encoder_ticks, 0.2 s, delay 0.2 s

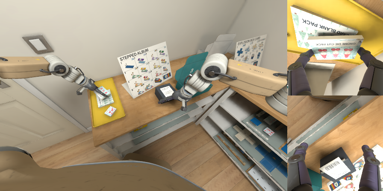R joints 87 15 -90 82 -72 -4 65, 445 -80 91, 10 24 -97, -2 97 24, 126, tips 0 -75 146, 0 74 147. L joints 97 58 -122 85 -39 6 0, 489 414 54, 35 -20 -92, 49 87 0, 103, tips 0 62 146, 0 -58 147. Torso joints 507. Base. Head 12 50. Camera 97 18 572, 63 13 -77, 21 -98 0
3033,2220,1019,2984,1224,2002,2793,126,0,-75,146,0,74,147,3146,2707,663,3010,1601,2111,2045,103,0,62,146,0,-58,147,507,0,0,2048,2183,2618

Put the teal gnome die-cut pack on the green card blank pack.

3031,2220,1018,2984,1225,2001,2792,126,0,-75,146,0,74,147,3141,2700,652,2970,1597,2245,1783,88,0,49,148,0,-41,148,509,0,0,2048,2183,2617
